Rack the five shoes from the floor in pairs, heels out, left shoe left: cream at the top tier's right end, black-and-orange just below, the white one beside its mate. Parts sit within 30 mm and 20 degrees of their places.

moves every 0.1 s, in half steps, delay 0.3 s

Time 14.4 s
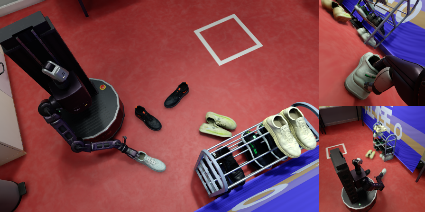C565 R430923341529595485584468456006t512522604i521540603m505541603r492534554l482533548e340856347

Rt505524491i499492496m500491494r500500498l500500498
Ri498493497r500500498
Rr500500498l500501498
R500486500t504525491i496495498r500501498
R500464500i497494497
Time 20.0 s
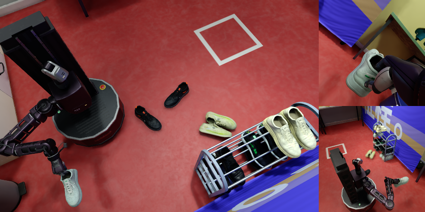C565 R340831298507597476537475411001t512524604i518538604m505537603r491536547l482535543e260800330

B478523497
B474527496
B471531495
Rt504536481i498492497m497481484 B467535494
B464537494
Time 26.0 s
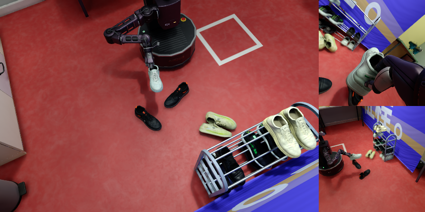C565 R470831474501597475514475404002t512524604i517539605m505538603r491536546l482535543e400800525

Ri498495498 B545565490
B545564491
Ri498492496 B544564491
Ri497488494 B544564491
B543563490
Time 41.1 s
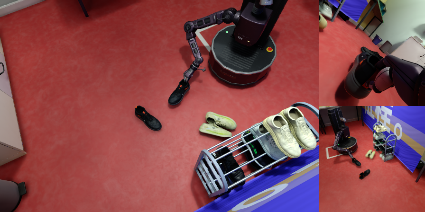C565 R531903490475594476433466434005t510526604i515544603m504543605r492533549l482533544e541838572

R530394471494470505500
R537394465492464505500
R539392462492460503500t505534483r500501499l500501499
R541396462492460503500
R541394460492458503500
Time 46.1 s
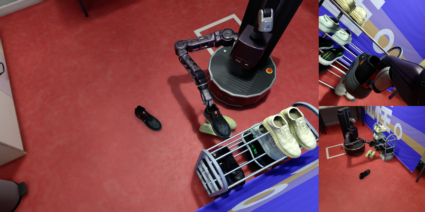C565 R559827394516589457527454416004t511527603i515543603m505543605r492536547l482535542e518806495

R543498392496498500500
R543498394
R541498396
R535498400496500500500
R530500409
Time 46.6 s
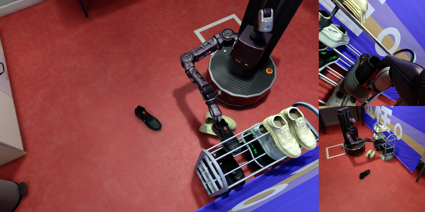C565 R570828368517589457530454416004t511527603i515543603m505542604r492536547l482535542e527806469

R525500415
R519498424500500500500t506534481i502488495m499483487
R514498436504500502500
R512498457507502505500
R508498475509502505500i501489495
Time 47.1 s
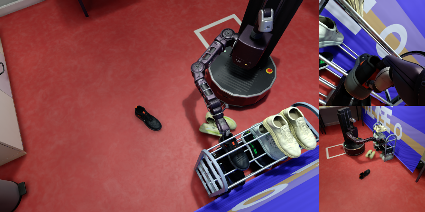C565 R578829346517589458531455416004t511527603i515543603m505542604r492536547l482535542e543806449

R505500488i501490496
Rt507533482i500493497m499481486
Ri499497499
hold
Rt508532482i499495498
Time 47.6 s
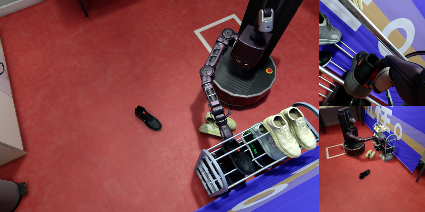C565 R580829339514592464532462413003t509528603i521543603m505544605r492536547l482535542e556803440

Rt508532483i498493498
R498500502500502500500
R496498502500504498500
R496498502500506496500t509532483i498491496
R496498500502504498500t504518493i499495498m499489493
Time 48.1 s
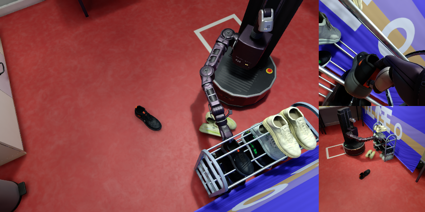C565 R580829339514592464532462413004t509528602i520545604m505544605r492536547l482535542e556803439

R498496500t499500500i500501500m500500501
R500494498t499498500i500503501m500502500
R500494500t499496499i500505500m498504500
Rt501492500i501511500m499514499r500500501l500500501
R500494500t503484501i500519500m499518499r500499504l500498504
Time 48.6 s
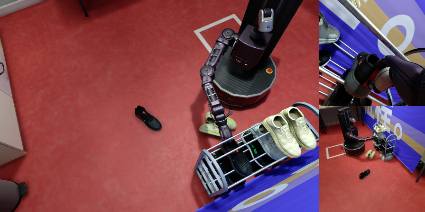C565 R579829339514593466529464411007t510526603i520547604m507545606r492536547l482535542e556802439

R502494500496502498500t503487502i500515501m499517500r500499503l500499503
R500490502490502495500t502494501m500509500r500499505l501499505
R500488504485500491500t501501500r500499504
R500486504481498492500r500499504l501499503
R500486504479500490500
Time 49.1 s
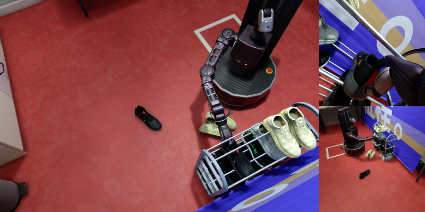C565 R579827339514592464528462412041t512511604i520565605m505564605r492535550l482533546e555802440

R498486504479500490500l500500501
R497482508477500490500t500500501r500500501l500500501e472514523
R495480516473500488500
R487476533475500488500
R477476552479500490500
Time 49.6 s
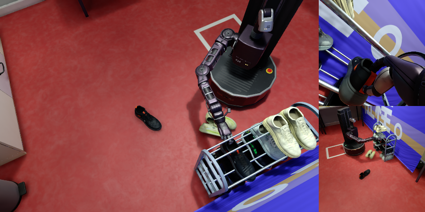C565 R579824339521584451524446419040t512513604i520565605m505566605r492534555l482533549e550806444

R468482571490498495500
R463496584498496500500
R465522585504494504500
R467556581509488507500
R473584575511484509500
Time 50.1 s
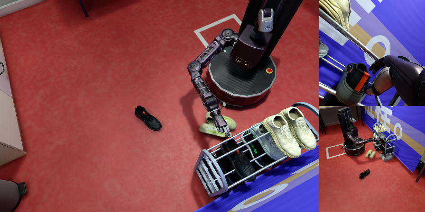C565 R574819350527574438520433429040t512513605i520565605m505566605r492534555l482533550e538810454

R474598571513480509500
R478602566513480509500
R478602564511480511500
R478602564511480511500
R478604564511480511500
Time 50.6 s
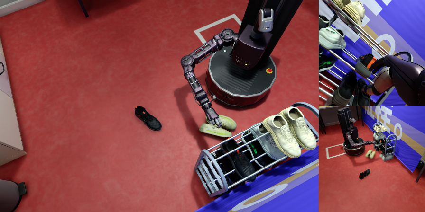C565 R566835368529579446532439427040t512513605i520565605m505566605r492534555l482533550e528815470

R478604564511480511500
R477604562511480511500
R477602562511480511500e507536534
R477602562511480511500e507530530
R476602564511480511500
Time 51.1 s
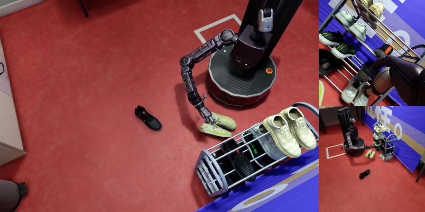C565 R561860383529586458548449429040t512513605i520565605m505566605r492534555l482533550e528830482

R476604564511480511500
R477600560511482511500
R479594558509482509500
R482580550509484507500
R485562539507488507500
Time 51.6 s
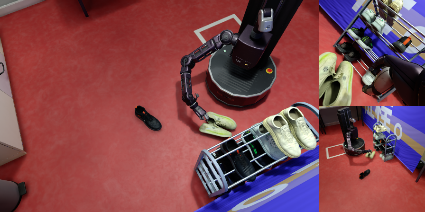C565 R555884399528591470563459434040t512513605i520565605m505566605r492534555l482533550e530838489

R492538523505492506500
R497518510
hold
hold
R500498500
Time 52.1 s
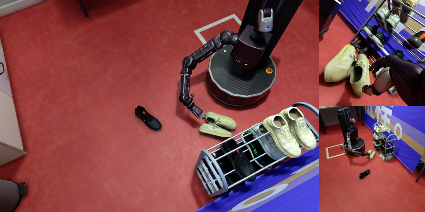C565 R551900408525594478571466439040t512513605i520565605m505566605r492534555l482533550e534844491

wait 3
R500500502
hold
hold
R500498500
hold
hold
B501496500
B504489500
B507480500
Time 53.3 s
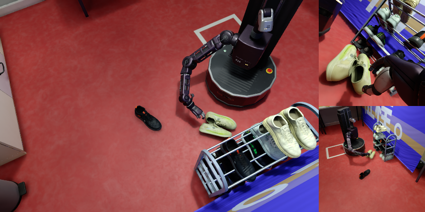C565 R551900409525594478572466439040t512513605i520565605m505566605r492534555l482533550e534844491

B511472500
B513465500
B516458500
B518451500
B520446500
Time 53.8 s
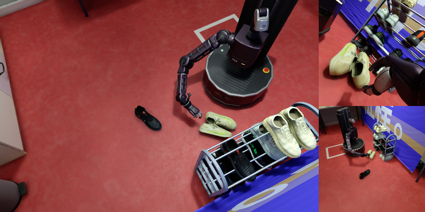C565 R544900411525594478572467439040t512513605i520565605m505566605r492534555l482533550e526844493

B522441500
B524437500
B525433500
B525431499
B526431499
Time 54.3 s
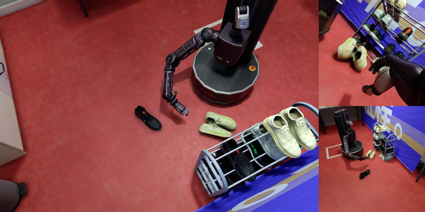C565 R518900417525594478572467439040t512513605i520565605m505566605r492534555l482533550e500844500

B526431500
B526431500
B525432500
B524436500
B523438500
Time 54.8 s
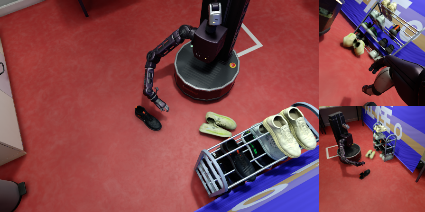C565 R481900427525594478571466439040t512513605i520565605m505566605r492534555l482533550e463844509

B521443500
B519449500
B517456500
B514462500
B511469500
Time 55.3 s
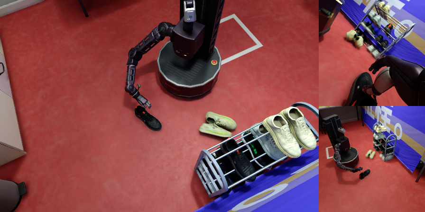C565 R447900436525594478571466439040t512513605i520565605m505566605r492534555l482533550e429844518

B509477500
B506485500
hold
B501499500
B502500500
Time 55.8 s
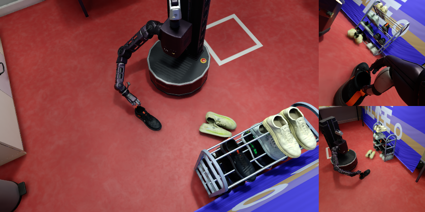C565 R428900440525594478571466439040t512513605i520565605m505566605r492534555l482533550e410844523

hold
hold
hold
R501520494500502500500
R503542488498506498500
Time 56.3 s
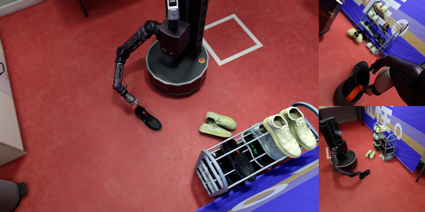C565 R426900440525594478571466439040t512513605i520565605m505566605r492534555l482533550e408844523

R505560486
R503564490t500506500i500495500m500496501
R502560498
R498552502i500495500m500495500
R494542505t500506500i500495500m500494500
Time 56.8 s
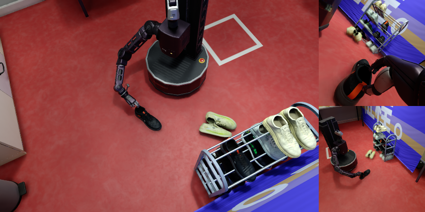C565 R426906439526594477570465437040t512513605i520565605m505566605r492534555l482533550e412847520

R494536505i500495500m500494500
R496522504t500500499i500495500m500495500
Ri500494500m500494500
Ri500495500m500494500
Rt500499500i500494500m500494500
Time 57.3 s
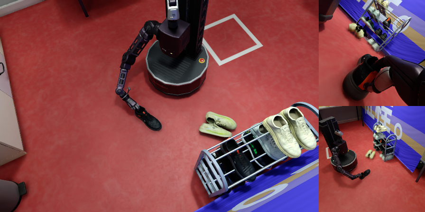C565 R425918439526594476569465437025t512521605i520558605m505558606r492534555l482533550e419852513

Ri500499500m500494500
Ri500501500m500494500
Rm500494499
Rm500494499
Rt502514497i499491497m500494496r500500499l500500499
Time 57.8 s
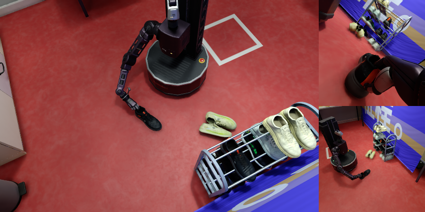C565 R425920439526594476570465437019t512519604i520552606m505549606r492534555l482533550e419852513

Rt503528490i498484494m499488492r500500497l500500498
Rt505537483i497481492m498484489
Rt504535484i497486494l501500498
Rt504535484m497482489r500500498l501501498
Rr500500498
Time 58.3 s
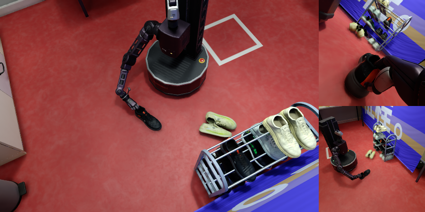C565 R425920439525594476570465437012t513522604i520548604m506545605r492534554l482533549e419852513

Rt506533484i499487495m498481488r500500498l500500498
R500486500498502498500
R498464500m498480487r500500498l500500498
R498438502498504498500
R498414504496506498500e451470557
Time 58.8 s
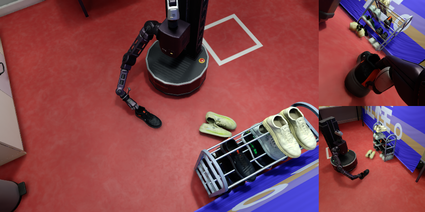C565 R425920439525594477570466437009t510524603i518546603m505546606r492534551l483533546e419852513

R497396510496514496500t509534484i497490496r500501498l500501499e444460569
R493384517493522495500e443452579
R492380523493530495500t512534483i497492496m497479485l500501499e447446585
R492380525493534495500e451438583
R492380527493536495500e457430576
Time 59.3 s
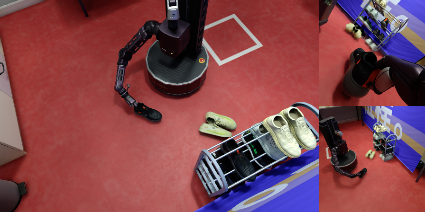C565 R424906440523594475567466434008t507524603i520543603m506546606r492534549l482534544e411847523

R492380527493536495500t512534483r499501499l500501499e462424568
R492378527493538495500e467416561
R494380527493538493500e475420560
R496380526491538493500
R496382526491536493500
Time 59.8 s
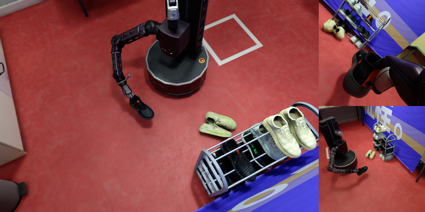C565 R421879445516593466546463420008t510525603i519545603m506545606r492535547l482535543e399831542

R494382527493538495500
R492382527493538495500
R492386525494538497500i498489495m498482487r500501500
R492392523492534497500
R492408519494530497500
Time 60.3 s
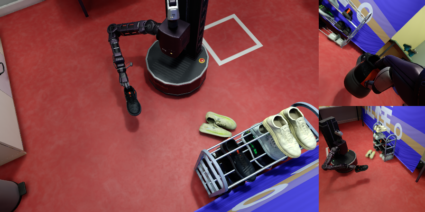C565 R419851452507591459519458411008t513524604i519546603m506544605r491535547l482535542e396817555

R493428515494522499500t505534483
R497454508496514498500
R500476504496506500500
hold
hold
